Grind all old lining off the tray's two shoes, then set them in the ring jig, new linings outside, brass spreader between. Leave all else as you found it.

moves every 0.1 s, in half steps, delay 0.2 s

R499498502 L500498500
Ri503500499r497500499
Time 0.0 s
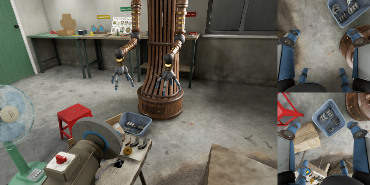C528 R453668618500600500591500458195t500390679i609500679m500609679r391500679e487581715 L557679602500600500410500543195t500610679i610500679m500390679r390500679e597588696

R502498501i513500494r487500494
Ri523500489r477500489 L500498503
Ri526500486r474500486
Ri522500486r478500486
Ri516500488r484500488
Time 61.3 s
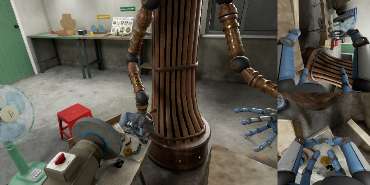C528 R497700475497600503487502401044t500467679i532500679m500532679r468500679e481598572 L635659430413547515451425455195t500610679i610500679m500390679r390500679e653597510

R499512502498502499500t500502499i497500499m500497499r503500499
R497526500497502498500t500505498i493500497m500492497r507500497
R497530500t500501499i498500499m500498499r502500499
R499526502t500503499i495500498m500495498r505500498
R500526503t500499502i503500502m500504502r497500502
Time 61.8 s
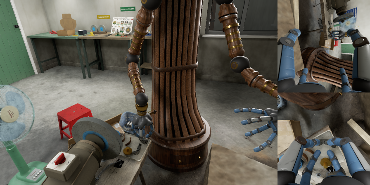C528 R496705475499600501486501401036t500471677i528500677m500527677r472500677e482598571 L635659430413547515451425455195t500610679i610500679m500390679r390500679e653597510

R502524501498500499500
R500524500t500498501
R499522502
R500514503
hold
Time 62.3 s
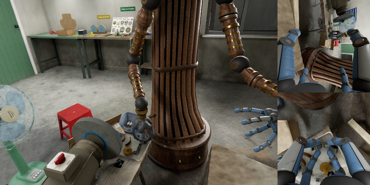C528 R496712475499600501486501401041t500469679i530500679m500530679r470500679e484599569 L635659430413547515451425455195t500610679i610500679m500390679r390500679e653597510

hold
hold
hold
hold
hold
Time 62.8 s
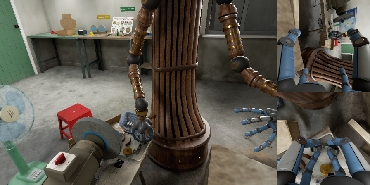C528 R496712476499600501486501401040t500470678i530500679m500530679r470500679e484599569 L635659430413547515451425455195t500610679i610500679m500390679r390500679e653597510

Rt500499501m499502500
hold
hold
hold
hold
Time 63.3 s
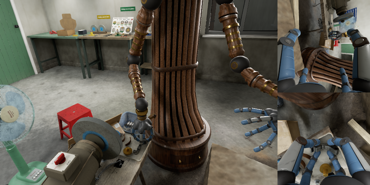C528 R496712476499600501486501401041t500470679i530500679m500530678r470500679e484599569 L635659430413547515451425455195t500610679i610500679m500390679r390500679e653597510

Rm500502501
hold
hold
hold
Rt500498500m499502501
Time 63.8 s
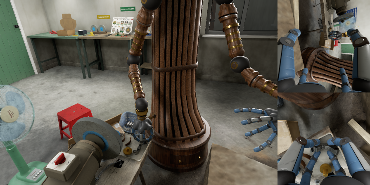C528 R496712476499600501486501401041t500470679i530500679m500531679r470500679e484599569 L635659430413547515451425455195t500610679i610500679m500390679r390500679e653597510

hold
hold
hold
hold
Rt500498501
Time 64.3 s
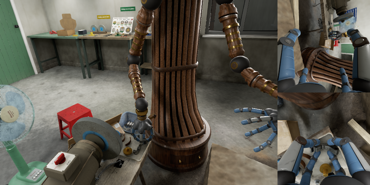C528 R496712475499600501486501401042t500469678i530500679m500531679r470500679e484599569 L635659430413547515451425455195t500610679i610500679m500390679r390500679e653597510

Rt500504501i495500500m500495500r505500500
hold
Rt500505500i495500500m500494500r505500500
R500500500t500506500i494500500m500494500r506500500
Rt500506500i495500500m500494500r506500500
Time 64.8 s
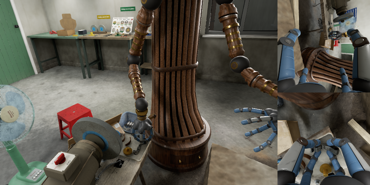C528 R496712476499600501486501401034t500473679i526500679m500527679r474500679e484599569 L635659430413547515451425455195t500610679i610500679m500390679r390500679e653597510

Rt500505500i494500500m500494500r506500500
Rt500505497i493500496m500493496r507499496
Rt500514491i478501487m501478487r522499487
Rt500523484i466501476m501466476r534498475
Rt500525483i465503474m503465474r537497473
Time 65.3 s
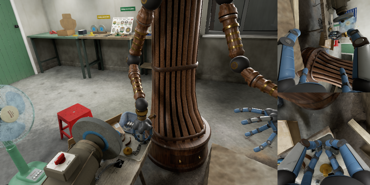C528 R496712476499600501486501401022t500479678i520498678m498521678r479502679e484600569 L635659430413547515451425455195t500610679i610500679m500390679r390500679e653597510

Rt500523485i470508479m506469478r533492477
Ri476514483m506472480r530487479
Ri476516483r529485479
Ri476517483r529483479
hold
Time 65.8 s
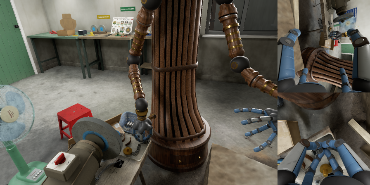C528 R496712475499600501486501401013t500483676i512491674m497515675r485508675e484600569 L635659430413547515451425455195t500610679i610500679m500390679r390500679e653597510

Ri476519482r529481478
Ri476521482r529480478
Ri476522482m506472480r529478478
hold
Rt499522486i476524482r529476477
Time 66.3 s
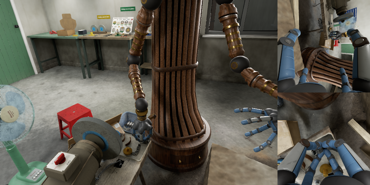C528 R496712475499600501486501401013t500482676i512491674m497515675r485508675e484600569 L635659430413547515451425455195t500610679i610500679m500390679r390500679e653597510

Rt499522486i477525482r530475477
Rt499522486i477527482m507472480r530474477
hold
hold
R500484500
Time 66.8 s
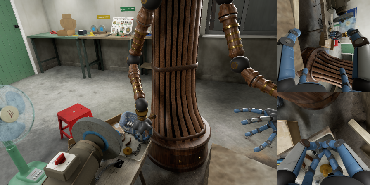C528 R496712475499600501486501401013t500483676i512492674m497515675r484508675e484600569 L635659430413547515451425455195t500610679i610500679m500390679r390500679e653597510

R500464503
R500438503t499522485i476527481m508472479r530475476e482488514
R500422503t499522485
R500446500t499522485
R499480502t499522485m509472479
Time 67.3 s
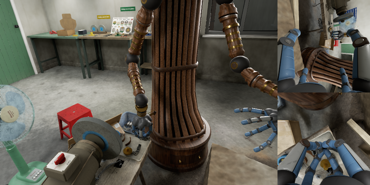C528 R496700476499600501486500401013t500483676i512492674m497515675r484508675e481597573 L635659430413547515452425455195t500610679i610500679m500390679r390500679e653597510

Rt498522485
Rt498522485
Rt498522485
Rt498522485m510472480
Rt498522485
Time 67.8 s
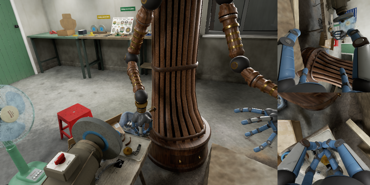C528 R496698476499600501486501401013t500483676i512492674m497515675r484508675e481597573 L635659430413547515451425455195t500610679i610500679m500390679r390500679e653597510

R500498500t498522484
Rt498522484
Rt498522484
Rt498522485m511472479
Rt498522485
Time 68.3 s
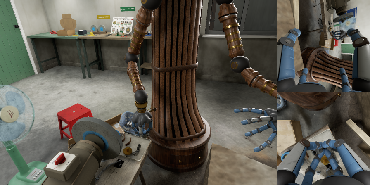C528 R496698475499600501486501401013t500483676i512492674m497515675r484508675e481597573 L635659430413547515451425455195t500610679i610500679m500390679r390500679e653597510

Rt498522485
Rt498522485
Rt498522484
Rt498522484m512472479
Rt498522484
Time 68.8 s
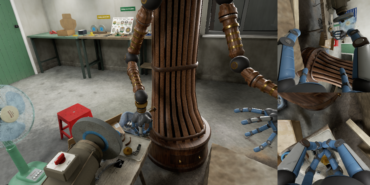C528 R496698475499600501486501401013t500483676i512492674m497515675r484508675e481597573 L635659430413547515451425455195t500610679i610500679m500390679r390500679e653597510

Rt497522484
Rt497523484
Rt497523484
Rt497523484m513472479
Rt497523484
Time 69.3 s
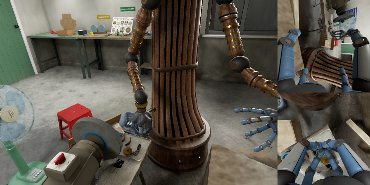C528 R496698475499600501486501401013t500483676i512492674m497515675r484508675e481597573 L635659430413547515451425455195t500610679i610500679m500390679r390500679e653597510

Rt497523484
Rt497523484r530474476
Rt497523484
Rt497523484
Rt497523484m514472479
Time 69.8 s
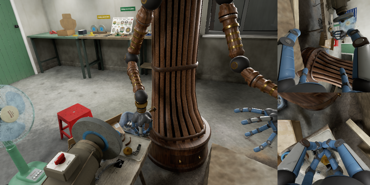C528 R496698475499600501486501401013t500483676i512492674m497515675r485508675e481597573 L635659430413547515451425455195t500610679i610500679m500390679r390500679e653597510

Rt497523484
Rt497523484
Rt497523484
Rt497523484
Rt497523484
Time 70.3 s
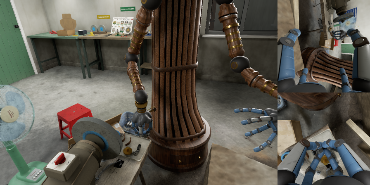C528 R496698475499600501486501401013t500483676i513491674m497515675r485508675e481597573 L635659430413547515451425455195t500610679i610500679m500390679r390500679e653597510

Rt496523484m515472479
Rt496523483
Rt496523483
Rt496523483
Rt496523483
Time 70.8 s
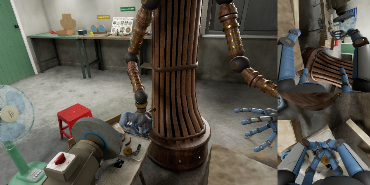C528 R496698475499600501486501401013t500483676i513491674m498515675r485508675e481597573 L635659430413547515451425455195t500610679i610500679m500390679r390500679e653597510

Rt496523483
Rt496523483
Rt496524483m516471478
Rt496524483
Rt496524483
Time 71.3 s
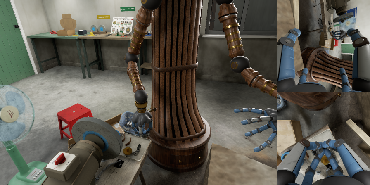C528 R496698475499600501486501401013t500483676i513491674m498515675r485508675e481597573 L635659430413547515451425455195t500610679i610500679m500390679r390500679e653597510

Rt496524483
Rt496524483
Rt496524483
Rt496524483
Rt496524483
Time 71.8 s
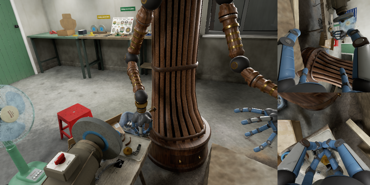C528 R496698475499600501486501401013t500483676i513491674m498515675r485508675e481597573 L635659430413547515451425455195t500610679i610500679m500390679r390500679e653597510

Rt496524483m517471478
Rt496524483
Rt496524483
Rt495524483
Rt495524483
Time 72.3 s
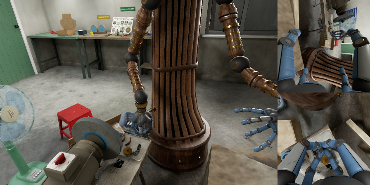C528 R496698475499600501486501401013t500483676i513491674m498515675r485508675e481597573 L635659430413547515451425455195t500610679i610500679m500390679r390500679e653597510

Rt495524483
Rt495524483
Rt495524483
Rt495524483
Rt495524483m517471478
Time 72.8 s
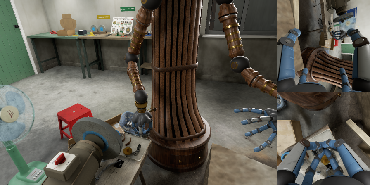C528 R496698475499600501486501401013t500483676i513491674m498515675r485508675e481597573 L635659430413547515451425455195t500610679i610500679m500390679r390500679e653597510

Rt495524483
Rt495524483
Rt495524483
Rt495524483m518471478
Rt495524483
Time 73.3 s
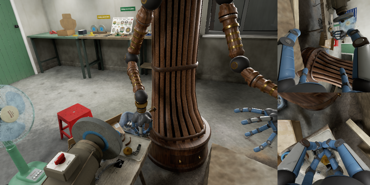C528 R496698475499600501486501401013t500483676i513491674m498515675r485508675e481597573 L635659430413547515451425455195t500610679i610500679m500390679r390500679e653597510

Rt495524483
Rt495524483
Rt495524483r529474477
Rt495524483
Rt495524482m518471477
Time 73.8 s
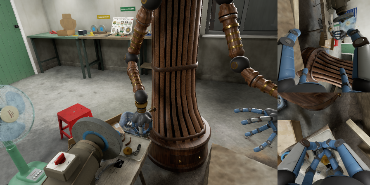C528 R496698475499600501486501401013t500483676i513491674m498515675r485508675e481597573 L635659430413547515451425455195t500610679i610500679m500390679r390500679e653597510

Rt495524482
Rt495524483
Rt495524483
Rt495524483
Rt495524483
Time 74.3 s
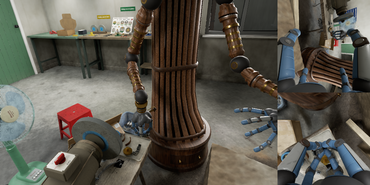C528 R496698475499600501486501401013t500483676i513491674m499515675r485508675e481597573 L635659430413547515451425455195t500610679i610500679m500390679r390500679e653597510

Rt495524483
Rt495524483
Rt495524483
Rt495524483
Rt495524483
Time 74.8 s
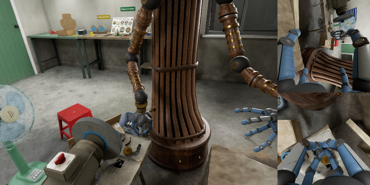C528 R496698475499600501486501401013t500483676i513491674m499515675r485508675e481597573 L635659430413547515451425455195t500610679i610500679m500390679r390500679e653597510

Rt495524483
Rt495524483m519471477
Rt495524483
Rt495524483
Rt495524482
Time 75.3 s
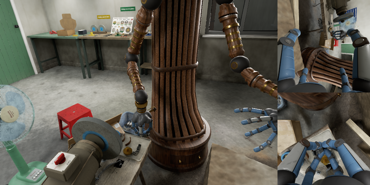C528 R496698475499600501486501401013t500483676i513491674m499515675r485508675e481597573 L635659430413547515451425455195t500610679i610500679m500390679r390500679e653597510

Rt495524482
Rt495524482
Rt495524482
Rt495524482
Rt495524482
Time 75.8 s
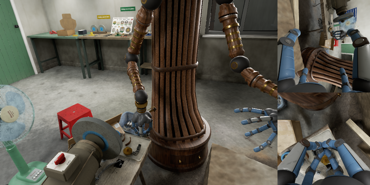C528 R496698475499600501486501401013t500483675i513491674m499515675r485508675e481597573 L635659430413547515451425455195t500610679i610500679m500390679r390500679e653597510

Rt495524482
Rt495524482
Rt496524482
Rt496524482
Rt496524482m519470476
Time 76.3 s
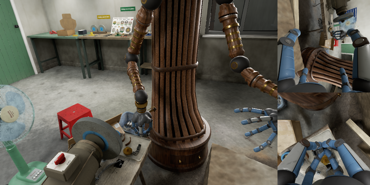C528 R496698475499600501486501401013t500483675i513491674m499515675r485508675e481597573 L635659430413547515451425455195t500610679i610500679m500390679r390500679e653597510

Rt496524482i475527480
Rt496524482
Rt496524482
Rt496524482
Rt496524482
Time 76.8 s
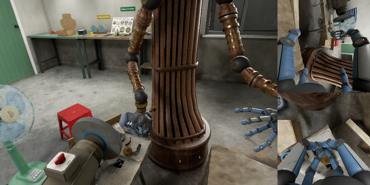C528 R496698475499600501486501401013t500483675i513491674m499515675r486508675e481597573 L635659430413547515451425455195t500610679i610500679m500390679r390500679e653597510

Rt496524482
Rt496524482
Rt496524482
Rt496524482
Rt496524482
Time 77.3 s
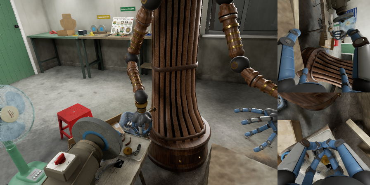C528 R496698475499600501486501401013t500483675i513491674m499515675r486508675e481597573 L635659430413547515451425455195t500610679i610500679m500390679r390500679e653597510

Rt496524482
Rt496524482
Rt496524482
Rt496524482r528473478
Rt496524482
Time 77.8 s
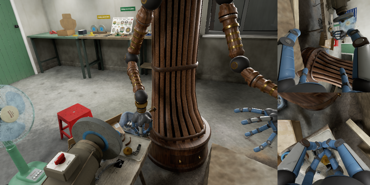C528 R496698475499600501486501401013t500483675i513491674m499515675r486508675e481597573 L635659430413547515451425455195t500610679i610500679m500390679r390500679e653597510

Rt496524482
Rt496524482
Rt496524482
Rt496525482
Rt496525482
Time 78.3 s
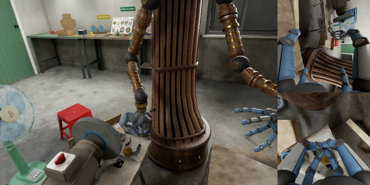C528 R496698475499600501486501401013t500483675i513491674m499515675r486508675e481597573 L635659430413547515451425455195t500610679i610500679m500390679r390500679e653597510

Rt496524482
Rt496524482
Rt496524482
Rt496525482
Rt496525482
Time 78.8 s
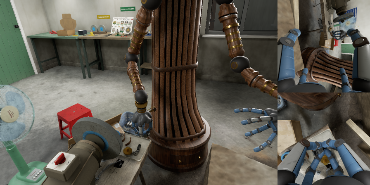C528 R496698475499600501486501401013t500483675i513491674m499515675r486508675e481597573 L635659430413547515451425455195t500610679i610500679m500390679r390500679e653597510

Rt496525482
Rt496524482m518470476
Rt496524482
Rt496525482
Rt496525482
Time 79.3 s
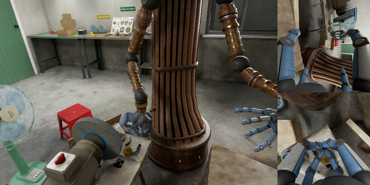C528 R496698475499600501486501401013t500483675i513491674m499515675r486508675e481597573 L635659430413547515451425455195t500610679i610500679m500390679r390500679e653597510

Rt496525482
Rt496525482
Rt496525482
Rt496525482
Rt496525482
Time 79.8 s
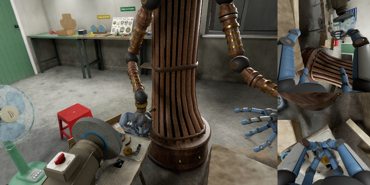C528 R496698475499600501486501401013t500483675i513491674m499515675r486509675e481597573 L635659430413547515451425455195t500610679i610500679m500390679r390500679e653597510

Rt496525482
Rt496525482
Rt496525482
Rt496525482
Rt496525482
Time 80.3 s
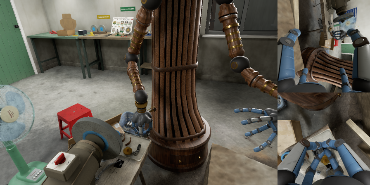C528 R496698475499600501486501401013t500483675i513491674m499515675r486509675e481597573 L635659430413547515451425455195t500610679i610500679m500390679r390500679e653597510

Rt496525482
Rt496525482
Rt496525482
Rt496525482
Rt496525482
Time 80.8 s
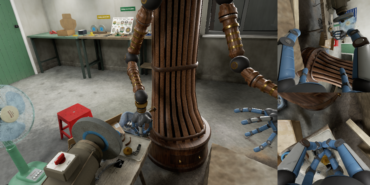C528 R496698475499600501486501401013t500483675i513491674m499515675r486509675e481597573 L635659430413547515451425455195t500610679i610500679m500390679r390500679e653597510

Rt496525482
Rt496525482
Rt496525482
Rt496525482m518470475
Rt496525482
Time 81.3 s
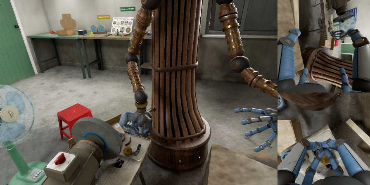C528 R496698475499600501486501401013t500483675i513491674m499515675r486509675e481597573 L635659430413547515451425455195t500610679i610500679m500390679r390500679e653597510

Rt496525482
Rt496525482
R499498502500498500500t496525482r527473478
R493508503501480498500t496525482
R483524503502452497500t496525482
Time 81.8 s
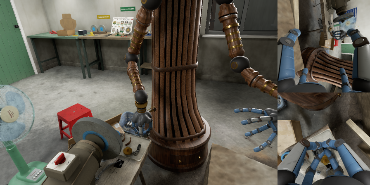C528 R496698475499600501487501401013t500483675i513491674m499516675r486509675e481597573 L635659430413547515451425455195t500610679i610500679m500390679r390500679e653597510

R478532504502436494500t496525482
R476532503499432494500t496525482e442484471
R476532503499432494500t496525482e439480469
R476532503499434494500t496525482e444480465
R482526502498454496500t496525482
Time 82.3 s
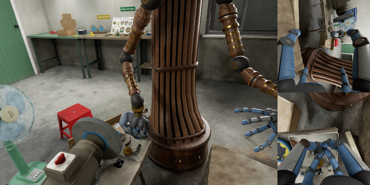C528 R491707476502600503541502409013t500483675i513491674m499515675r486509675e468593567 L635659430413547515451425455195t500610679i610500679m500390679r390500679e653597510

R493518503t496525482
R500512503500498500500t496525482
R502510501t496525482
R500508500t496525482
Rt496525482
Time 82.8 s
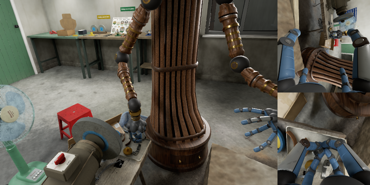C528 R488713476504600503559501419013t500483675i513491674m499515675r486509675e464592563 L635659430413547515451425455195t500610679i610500679m500390679r390500679e653597510

Rt496525482
Rt496525482
Rt496525482
Rt496525482
Rt496525482
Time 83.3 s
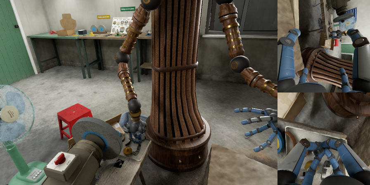C528 R488713476504600503559501419013t500483675i513491674m499515675r486509675e464592562 L635659430413547515451425455195t500610679i610500679m500390679r390500679e653597510

Rt496525482
Rt496525482
Rt496525482
Rt496525482
Rt496525482
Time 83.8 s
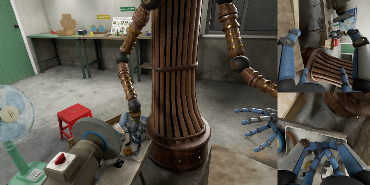C528 R488713476503600503559501419013t500483675i513491674m499515675r486509675e464592562 L635659430413547515451425455195t500610679i610500679m500390679r390500679e653597510

Rt496525481
Rt496525481
Rt496525482
Rt496525482
Rt496525482
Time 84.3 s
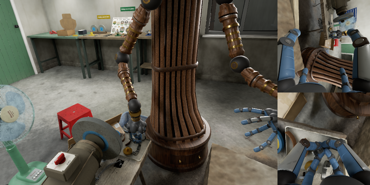C528 R488713476503600503559501419013t500483675i513491674m499515675r486509675e464592562 L635659430413547515451425455195t500610679i610500679m500390679r390500679e653597510

Rt496525482
Rt496525481
Rt496525482
Rt496525482m517469475
Rt496525482
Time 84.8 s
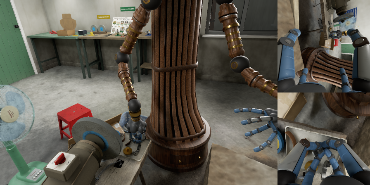C528 R488713476503600503559501419013t500483675i513491674m499515675r486509675e464592562 L635659430413547515451425455195t500610679i610500679m500390679r390500679e653597510

Rt496525482
Rt496525482
Rt496525482
Rt496525482
Rt496525482
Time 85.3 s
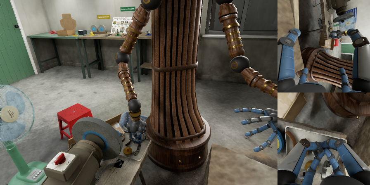C528 R488713476503600503559501419013t500483675i513491674m499515675r486508675e464592562 L635659430413547515451425455195t500610679i610500679m500390679r390500679e653597510

Rt496525482
Rt496525482
Rt496525482r527473479
Rt496525482
Rt496525482
